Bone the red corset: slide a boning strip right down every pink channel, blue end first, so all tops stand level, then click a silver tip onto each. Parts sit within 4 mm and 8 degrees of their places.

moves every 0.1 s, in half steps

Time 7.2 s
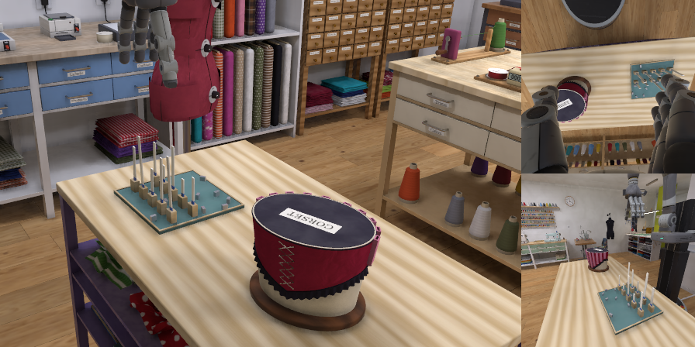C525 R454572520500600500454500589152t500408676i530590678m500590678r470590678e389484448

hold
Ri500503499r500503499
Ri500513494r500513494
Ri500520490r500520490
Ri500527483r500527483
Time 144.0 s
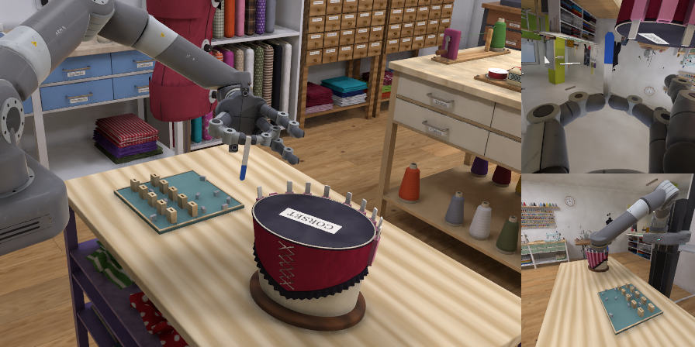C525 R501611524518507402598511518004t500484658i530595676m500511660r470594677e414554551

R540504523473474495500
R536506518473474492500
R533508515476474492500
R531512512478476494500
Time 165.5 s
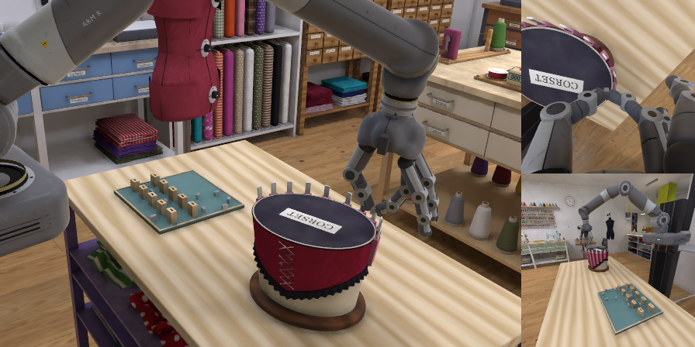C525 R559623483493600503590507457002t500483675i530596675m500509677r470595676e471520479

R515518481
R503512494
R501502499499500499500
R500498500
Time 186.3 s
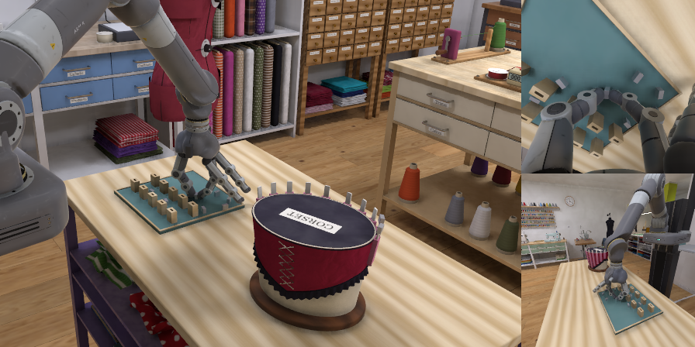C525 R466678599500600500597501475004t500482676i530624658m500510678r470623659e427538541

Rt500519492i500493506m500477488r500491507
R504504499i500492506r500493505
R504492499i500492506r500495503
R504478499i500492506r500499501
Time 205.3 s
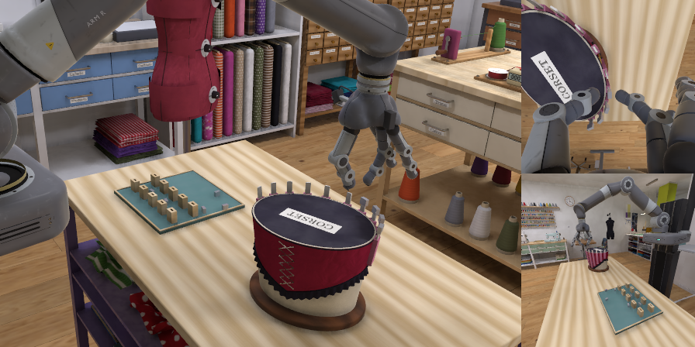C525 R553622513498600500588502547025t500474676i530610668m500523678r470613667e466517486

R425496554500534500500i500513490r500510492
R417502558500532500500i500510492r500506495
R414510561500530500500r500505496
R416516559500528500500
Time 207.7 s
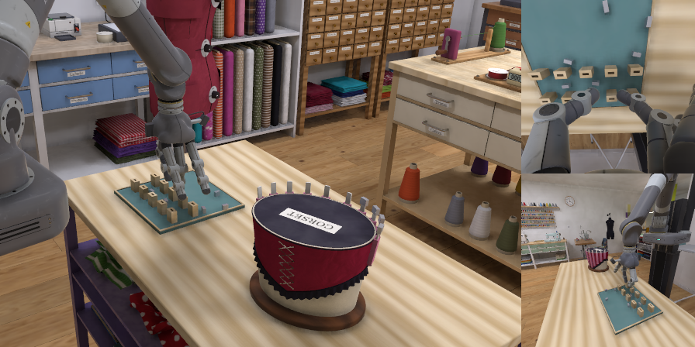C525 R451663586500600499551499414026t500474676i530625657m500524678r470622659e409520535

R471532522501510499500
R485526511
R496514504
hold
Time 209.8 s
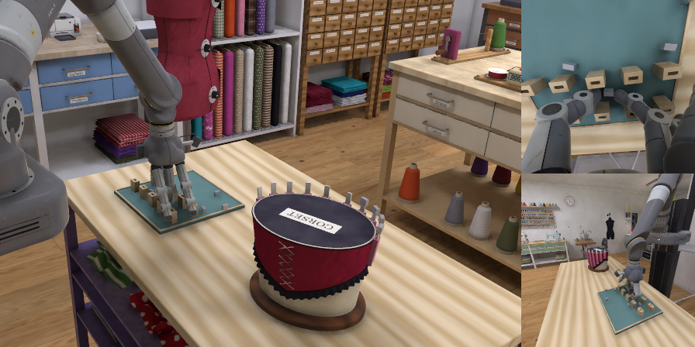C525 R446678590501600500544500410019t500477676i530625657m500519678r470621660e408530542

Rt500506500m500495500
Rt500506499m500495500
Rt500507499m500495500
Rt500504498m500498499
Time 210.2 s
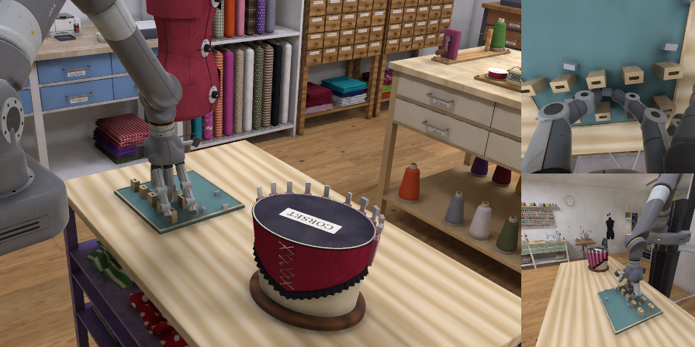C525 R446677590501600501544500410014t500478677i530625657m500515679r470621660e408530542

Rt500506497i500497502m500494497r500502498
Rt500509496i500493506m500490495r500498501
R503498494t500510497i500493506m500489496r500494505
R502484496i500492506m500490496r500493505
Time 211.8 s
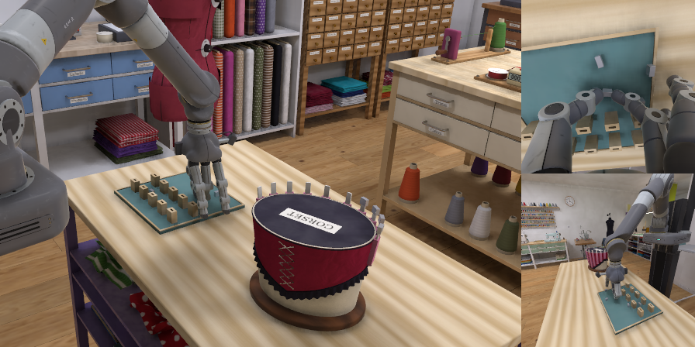C525 R468678595501600498544498410011t500480676i530597675m500515678r470602673e419539545

Ri500498500
Ri500497501r500496502
Rr500497501
Rt500504499i500500501m500494498r500499500
Rt500501500i500502499m500499500r500502499
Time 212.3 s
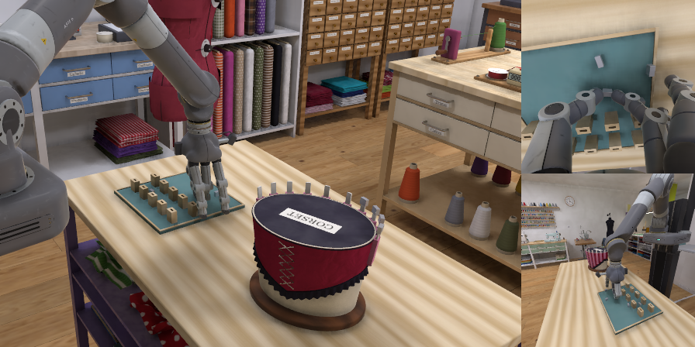C525 R468678595501600498544498410011t500480676i530595676m500515678r470596676e419539545

Rt500498500m500501500
Rt500497500m500502500
Rt500495500m500503499
Rt500494500i500508496m500505499r500507496
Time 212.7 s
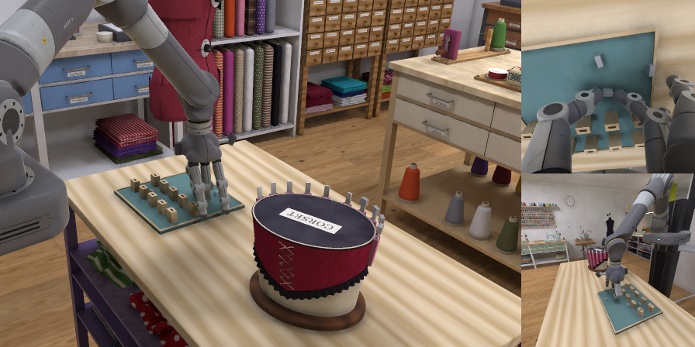C525 R468678595501600498544498410016t500479675i530597675m500518678r470598675e419539545

Rt500494501i500515491m500505500r500516490
Rt500494500i500516490r500518489
R500494500t500495501i500515490r500517488
R500484500t500495501i500511493r500511491
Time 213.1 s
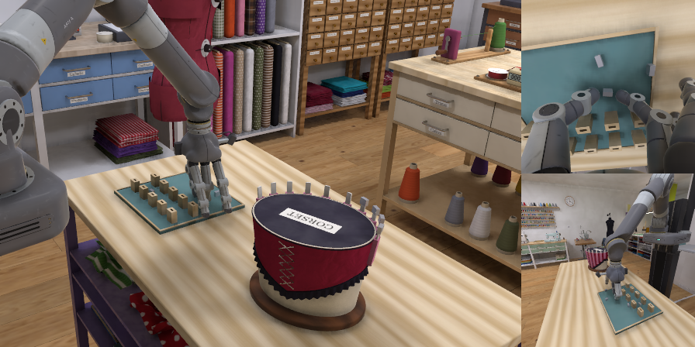C525 R468677595501600498544498410026t500473676i530613665m500523678r470617663e419539544

R501474499500496500500t500501500i500508494r500507494
R501472499500486500500i500507495
R501476501500478500500t500503500r500502498
R500484500500472500500r500501499
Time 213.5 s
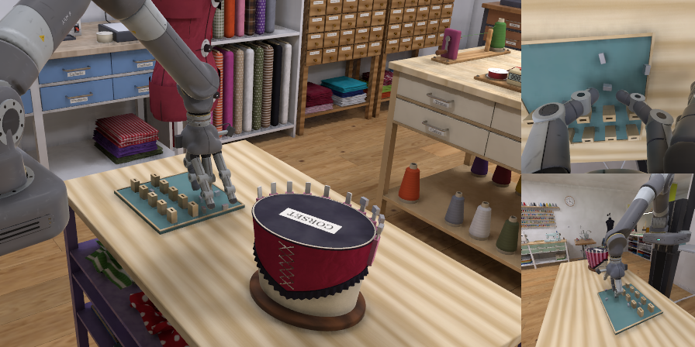C525 R468672595502600499553498415026t500474676i530624658m500523678r470624658e419535543

R500488500500468500500
R500490500500466500500
R500490500500466500500
R500488500499466501500
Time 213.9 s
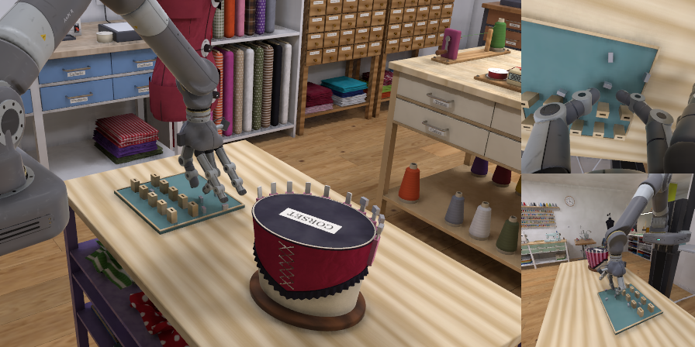C525 R468669595502600499573498431025t500475676i530625657m500523678r470625657e421532540

R501486501500466503500
R501488501501466501500
R501488499500466500500
R499488501500466500500
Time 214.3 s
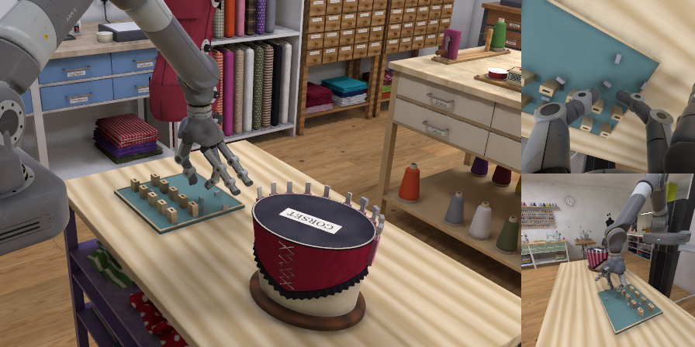C525 R469667595502600500588498453025t500475676i530625657m500523678r470625657e424530538

R501490501500466500500
R500494500500466500500
R500496500501466501500
R500498500501466501500
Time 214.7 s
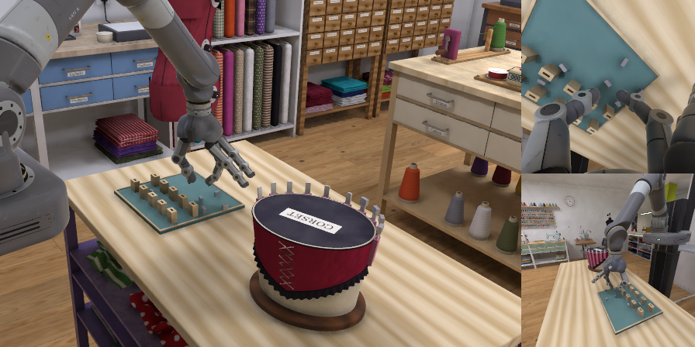C525 R468665595502600500597498475025t500475676i530625657m500523678r470625657e427528536

R503500500500468500500
R500502500499468501500
R500504500499466501500
R500506500500466500500
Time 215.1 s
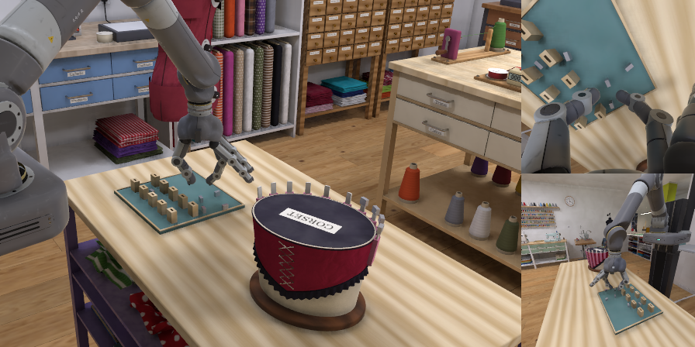C525 R469666596501600500600499504025t500475676i530625657m500523678r470625657e430528535

R500508500500472500500
R499512499500480500500
R501510499500488500500
hold
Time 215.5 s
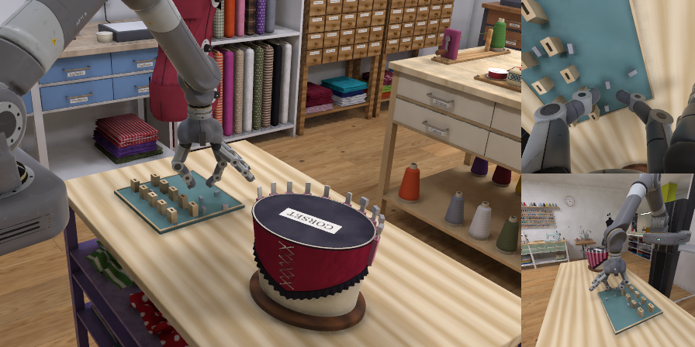C525 R469668595501600500598499521025t500475676i530625657m500523678r470625657e432529535

R500500500
hold
hold
R500508500500496500500t500502499m500498499
R499518499500492500500t500505499i500497502m500493498r500497503
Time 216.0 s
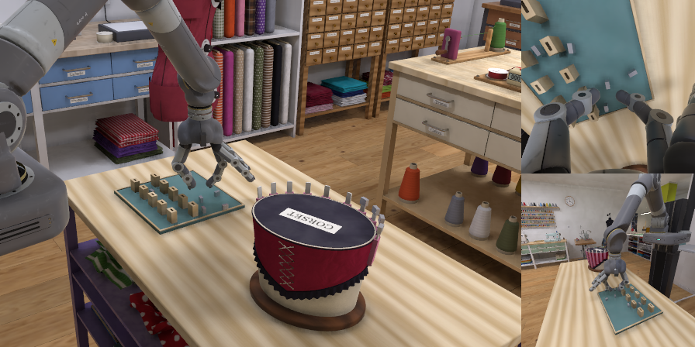C525 R469668595501600500597499522024t500475676i530625657m500522678r470625657e432530535

R500528497t500501500i500500499m500499500r500500501
R501534499t500503499i500498501m500496499r500498502
R500532500t500501500i500502498m500501501r500501499
R500526500t500503499i500499501m500496499r500499501
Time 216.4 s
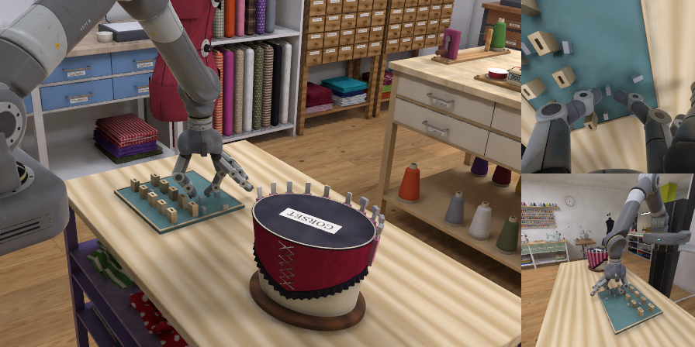C525 R469675595501600500597499524017t500478675i530623658m500518677r470622660e433534537

R500518500t500500501i500502499m500500501r500503497
R501514499t500503500i500499502m500495499r500501499
Rt500499501i500501499m500503501r500503497
Rm500503501r500504496
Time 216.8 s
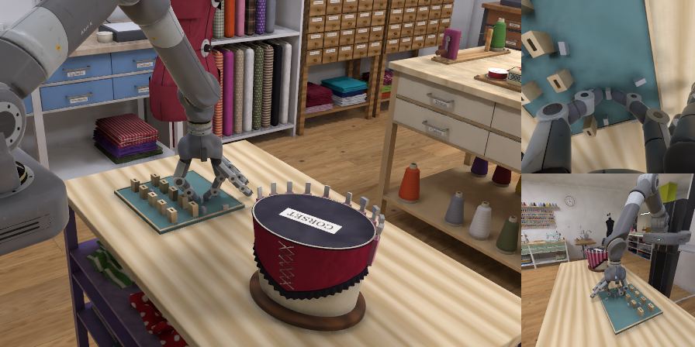C525 R468678595501600500597499524014t500479675i530624658m500516677r470621660e434536537

hold
R500506500t500498501r500505496
Rt500503501m500496500r500503497
Rt500504500m500495500
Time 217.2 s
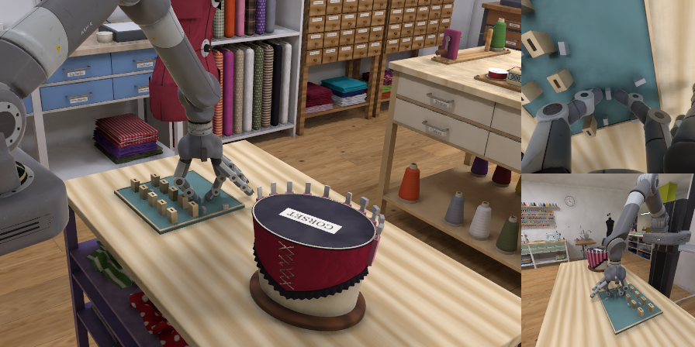C525 R468678595500600500597499524017t500479676i530624657m500519678r470624658e434536537

Rt500504500m500495500
R503506500t500505500m500495500
Rm500495500
Rt500505500m500495500
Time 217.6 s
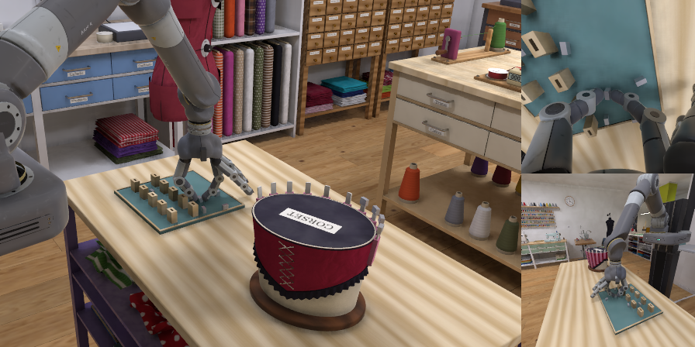C525 R468678595500600500597500525009t500481676i530624657m500513678r470624657e434536537

Rt500506500m500495500
Rt500504498m500495498
Rt500511495i500497503m500486493r500495504
Rt500517492i500494505m500477488r500493506
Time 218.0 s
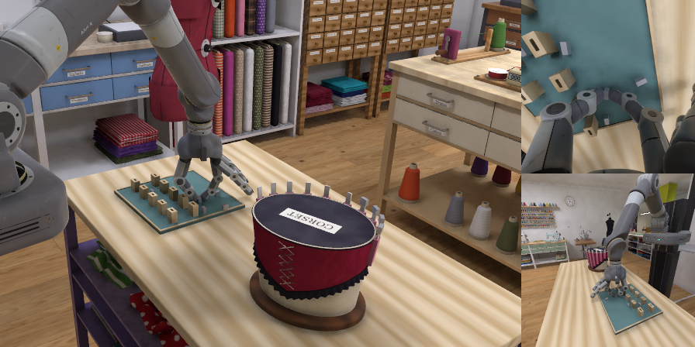C525 R468678595500600500597500524005t500482676i530624657m500510678r470623658e434536537

R503504500t500519492i500492506m500477488r500492506
R503494500i500492506m500477488r500492506e506494495
R503478500t500516493i500492506r500492506e503482489
R503450497i500492505r500492505e495466483
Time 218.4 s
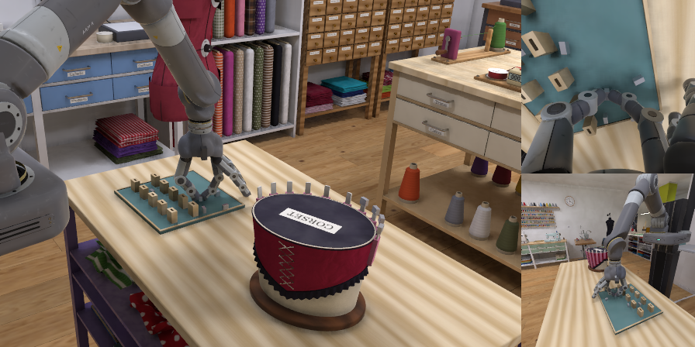C525 R469676595501600500597499524002t500484675i530614665m500509678r470613666e435534536

R507430493500498500500i500492505r500492505e492454474
R528428474500494500500i500492505r500492505e507452463
R551438452500490503500i500493504m500476487r500492505e521454455
R564446440498486504500i500493504r500492504e531460452
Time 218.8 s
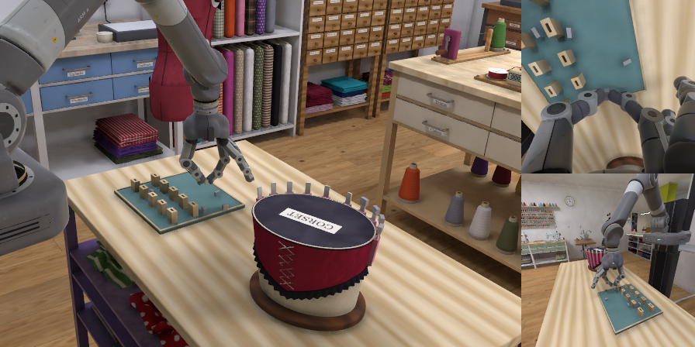C525 R473663591501600501596499527002t500484675i530606670m500509678r470605671e436524528

R567448437497484503500i500493504r500492504e536466450
R567452437499486501500e533470450
R567454437500486503500i500494503r500496502
R567454437497486503500
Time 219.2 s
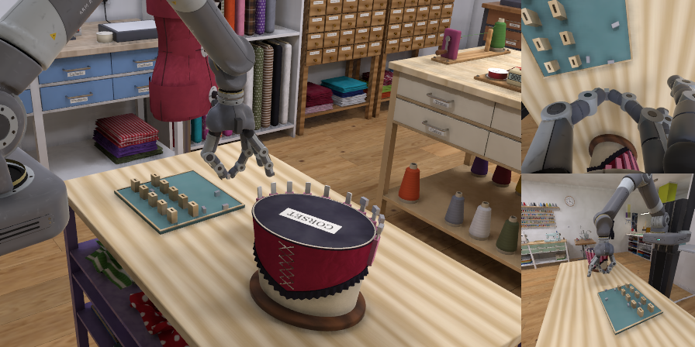C525 R489650576499600501592501540002t500484675i530597675m500509677r470596676e443516517

R569454439497488503500
R569454439499488501500
R567456437499488501500
R567456437499488501500
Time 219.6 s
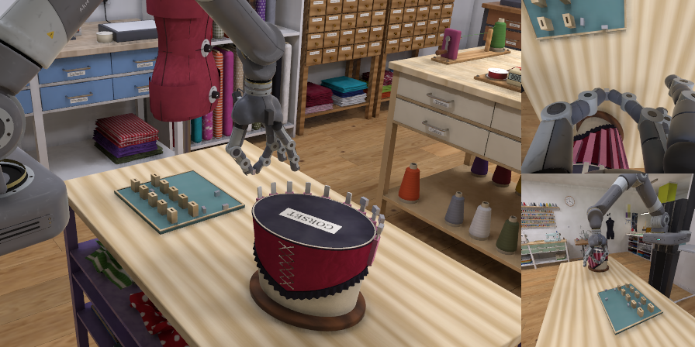C525 R504640562498600500587502548002t500484675i530595676m500509677r470595676e448512507

R567454437499486501500
R567454437497486503500
R569456436497488503500
R572460436499486501500
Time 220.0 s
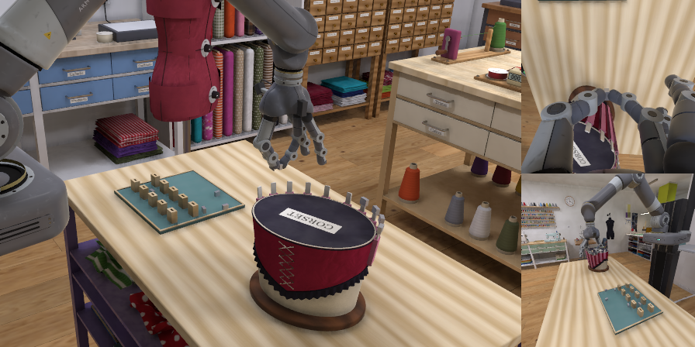C525 R519630547496600498582504557002t500484675i530595676m500509677r470595676e453510498

R572464436499486501500
R572468433499486501500
R572474433499488501500
R573484432499488501500
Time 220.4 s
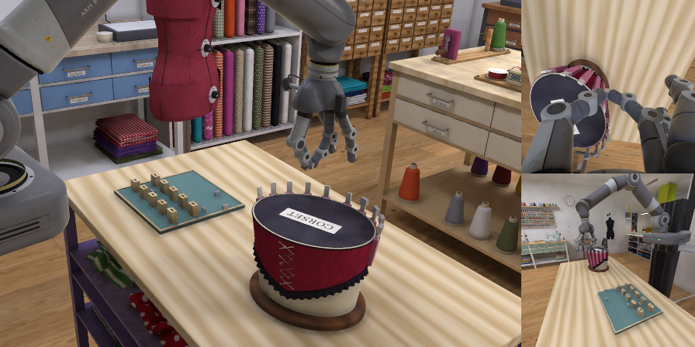C525 R535623533495600497575505566002t500484675i530595676m500509678r470595676e459512491

R573494432499488501500
R569504436499488501500
R559512443499488501500
R537518463497492500500
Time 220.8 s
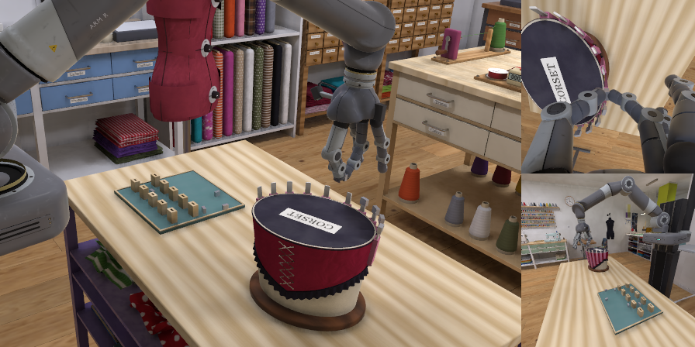C525 R549623518494600496569507572002t500484675i530595676m500509678r470595676e468519486

R516520482499496499500
R504512496
hold
R500500500
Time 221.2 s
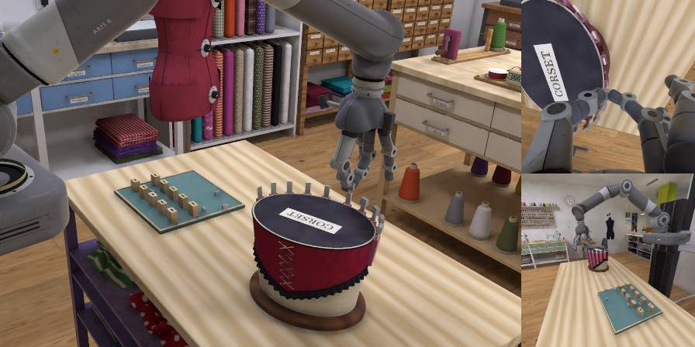C525 R551626516494600496567507574002t500484675i530595676m500509678r470595676e470521486

hold
hold
hold
R500502500
R499506501
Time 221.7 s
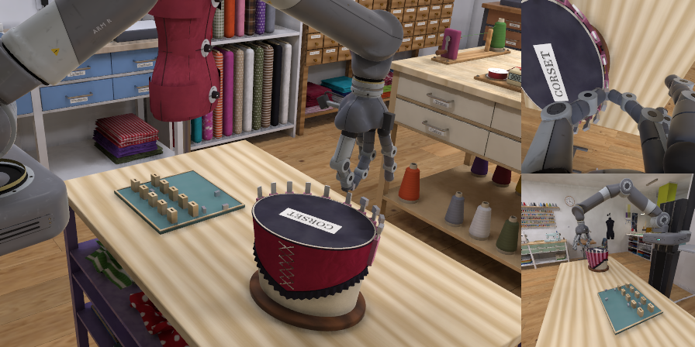C525 R551626516495600496567507574002t500484675i530595676m500509678r470595676e469521486

R500508503
R499510501
R500510500
R499510499
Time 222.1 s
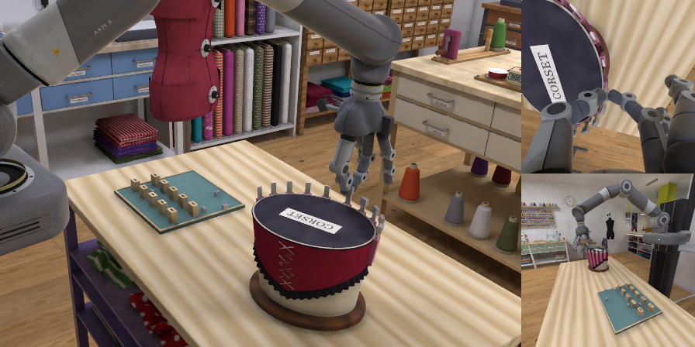C525 R551628516494600496567507574002t500484675i530595676m500509677r470595676e470521486

R499510499
R499512499
R499514499
R499516499
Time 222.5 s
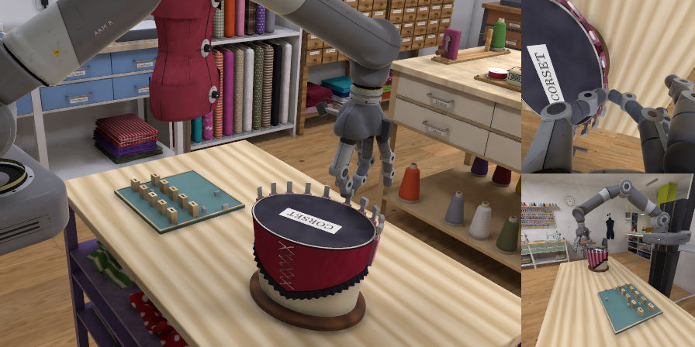C525 R551630516495600496567507574002t500485675i530595676m500510677r470595676e470522486

R499516499
R499518499
R499514499
hold
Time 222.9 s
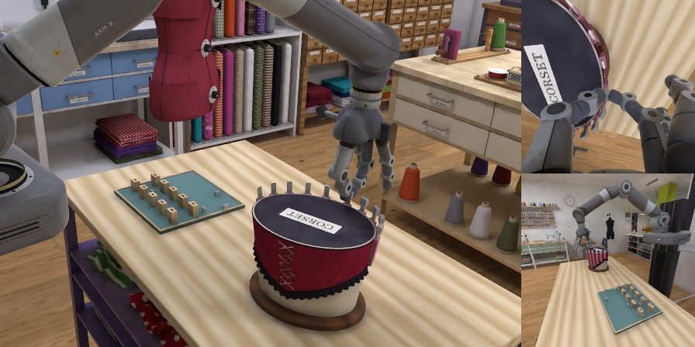C525 R551631516495600496567507574002t500485675i530595676m500509677r470595676e471522486

hold
Rt500507497m500487494
Rt500501500m500499500
R499508499t500499500m500501500
R500504500t500497500m500502500
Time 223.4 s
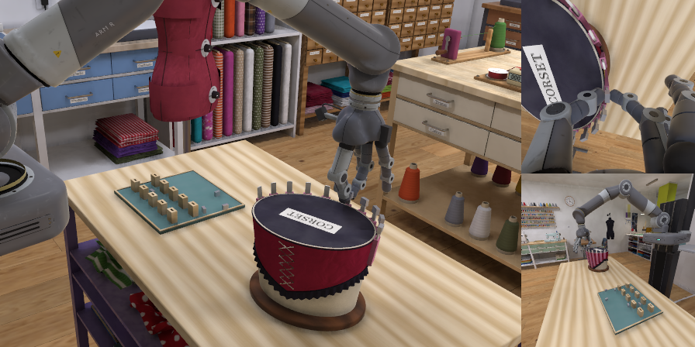C525 R551632516495600495567507574005t500483675i530595676m500511678r470595676e471523486

R501486501t500496500m500503500
R498470504t500491500i500508496m500510500r500508496
R487460518501496499500t500491500i500519490m500512500r500517491
R471458533500488500500t500495500i500520488r500517490
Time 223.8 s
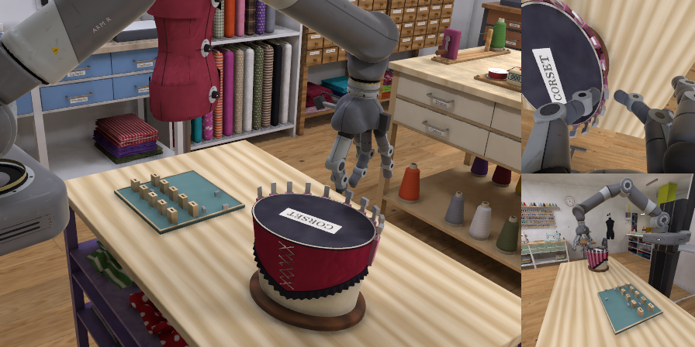C525 R549626518495600496566506575023t500475675i530608670m500521677r470606670e469520486

R449470551500478500500t500498501i500518488r500516489
R430488563501472499500i500512491m500502501r500514490
R421500568501470499500i500508493
R420506569500472500500i500504496r500506495
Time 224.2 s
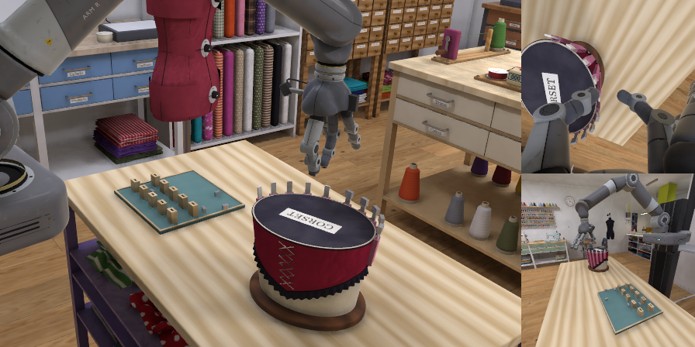C525 R534623532497600496548505587028t500474676i530622659m500525678r470623659e460512489

R418514571500474500500
R420520569500474500500i500502499r500502498
R421524568501472499500r500504496
R421530568503470500500
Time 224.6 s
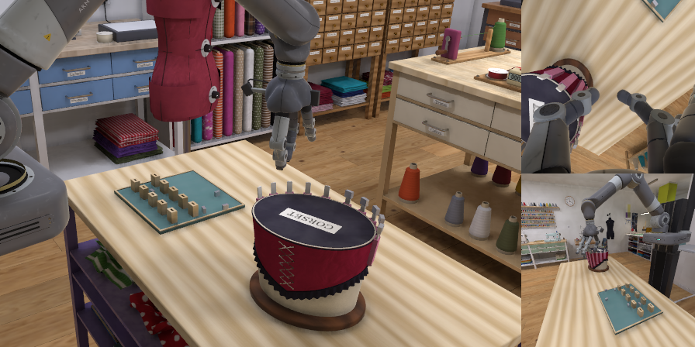C525 R519627546499600496532505595028t500474676i530625657m500525678r470622660e454509494

R423536567501470501500
R424538565501472501500
R424538565503474500500r500503497
R424538565503474500500
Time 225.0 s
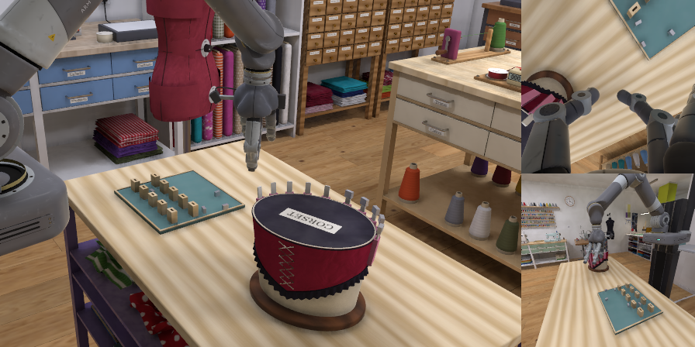C525 R500636563499600497508503600028t500474676i530625657m500525678r470622660e450510501

R424540565503472500500r500503497
R426540567503472500500
R426538567503472500500
R424538565503472500500
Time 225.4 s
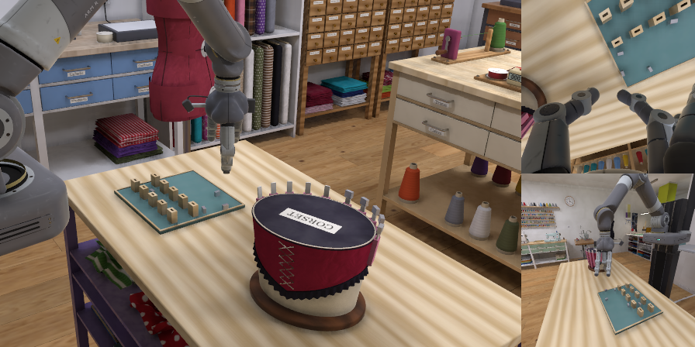C525 R483645578499600498486502599028t500474676i530625657m500525678r470621660e448514510

R424540565501474499500r500503497
R424540565503474500500
R424540565503472500500
R426538564503470500500r500503497
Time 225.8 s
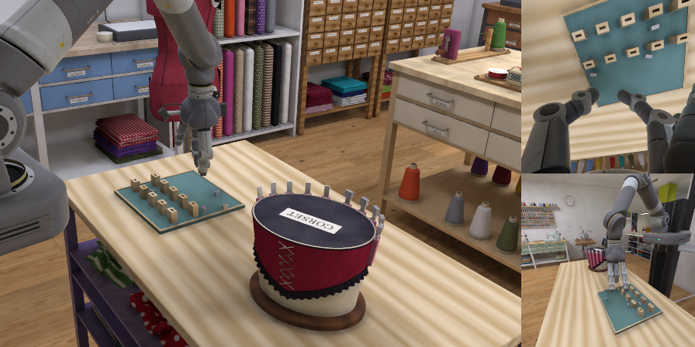C525 R467654592500600499466501594028t500474676i530625657m500525678r470620661e444520520

R427540563503468500500
R429542561503468500500r500503497
R436540554501474501500r500503497
R449538545501482501500r500503497
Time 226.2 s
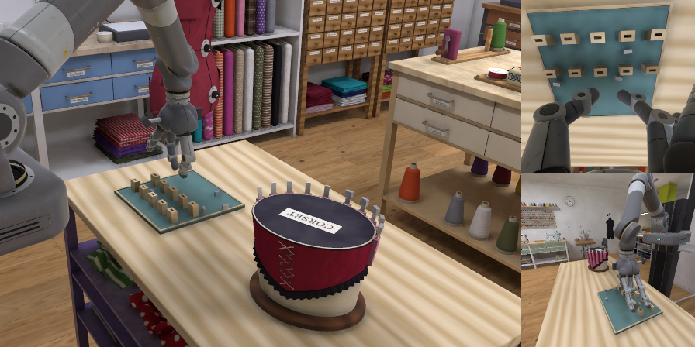C525 R452663605499600499446500584028t500474676i530625657m500525678r470618663e440529530

R469534529503490500500r500507494
R484528515503494500500
R496514504r500508493
Rr500503497
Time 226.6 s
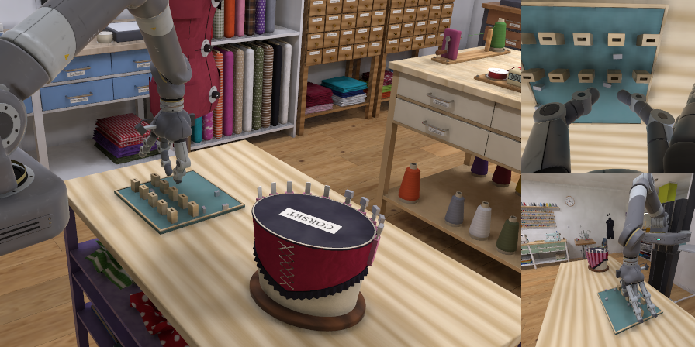C525 R449668608499600500443500582028t500474676i530625657m500525678r470625657e439535534

hold
hold
R500508500500496500500
R501516499500494500500
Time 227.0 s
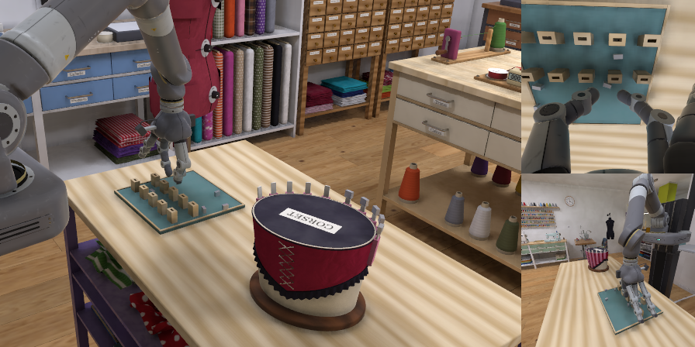C525 R449669608499600500441500581028t500474676i530625657m500525678r470625657e439535534

R501528499
R500534500
R499532499
R500524500
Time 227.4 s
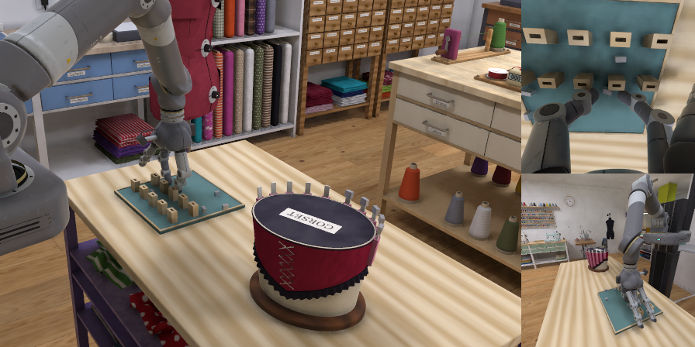C525 R449676608499600500441500581028t500474676i530625657m500525678r470625657e440539536

R500518500
R501514499
R501508499
Rt500499500
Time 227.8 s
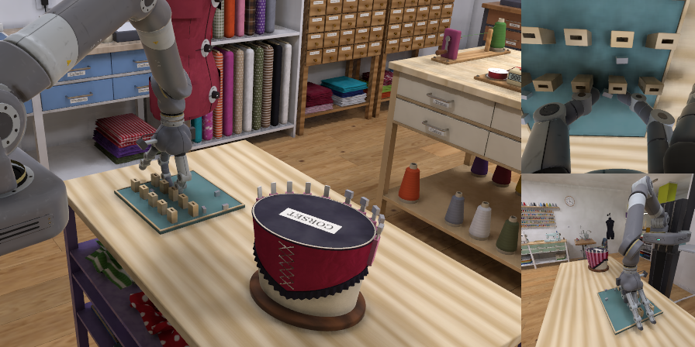C525 R449678608499600500441500581027t500474676i530625657m500525678r470625657e440541537

hold
hold
Rt500504500m500494500
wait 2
Rt500505500m500493499
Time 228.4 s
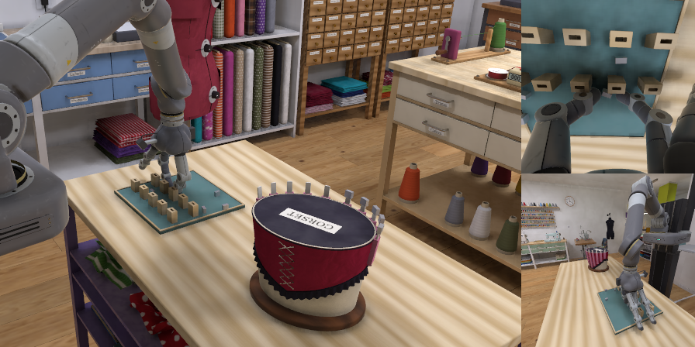C525 R449678608499600500441499581023t500476676i530625657m500523679r470625657e440541537

Rt500505500
Rt500505500m500493499
Rt500505500m500495500
Rt500501500m500499500
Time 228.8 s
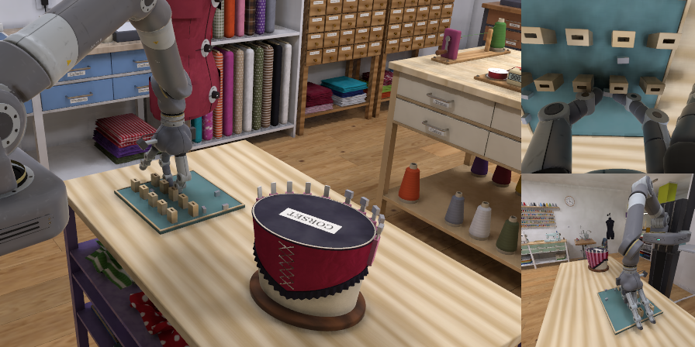C525 R449678608500600500441500581014t500480676i530625657m500517679r470625657e440541537

Rt500503499i500499501m500495498r500498502
R499506501t500506498i500495504m500491496r500493506
Rt500508497i500492507m500489495r500493506
Ri500493506r500492506
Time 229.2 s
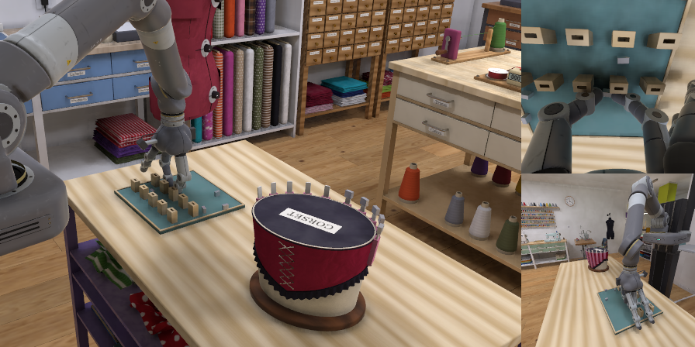C525 R449678608500600500441500581012t500480676i530619662m500515677r470619662e440541537

R499498501t500508497i500492506r500492506
R497486503i500491506m500491497r500492506
R500460503t500508497i500493505r500492505
R503434503i500492505r500492505
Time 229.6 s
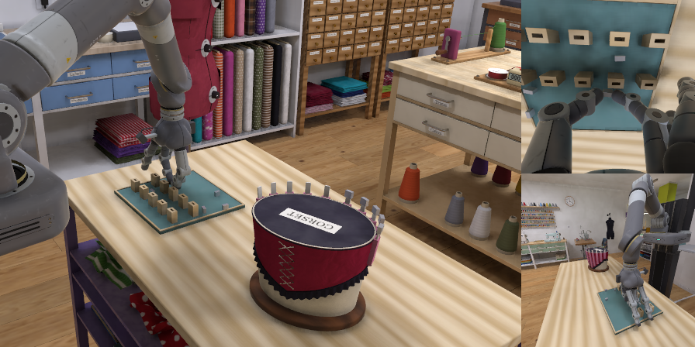C525 R449672609499600500441499581012t500481675i530610669m500516678r470609669e440538536

R512450516501500501500i500492505m500490496r500492505
R524500540501500501500r500492505
R525538545501500501500i500495503r500492504
R513550523
